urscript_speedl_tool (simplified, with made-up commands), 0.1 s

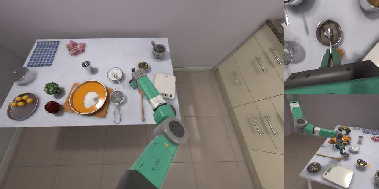R -36 703 349, -8 98 20, 78 -6 62, 8. Camera 768, 0 93 36, 100 0 0

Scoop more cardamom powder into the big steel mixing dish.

speedl(in_tool([-0.019, -0.008, 0.005, -0.02, 0.37, 0.02]), a=5)
rq_move(243)
